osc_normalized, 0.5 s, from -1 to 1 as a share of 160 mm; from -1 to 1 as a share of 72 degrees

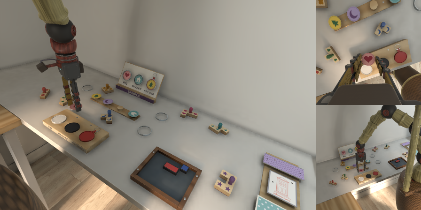R 488 310 886, 1 -1 -100, -28 -96 1, 46. Base. Camera 145 -280 1312, 72 43 -55, 57 -82 10

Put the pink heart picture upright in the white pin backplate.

[-0.343, 0.167, -0.144, 0.000, 0.002, 0.224, 0.38, 0.000, 0.000, 0.000]
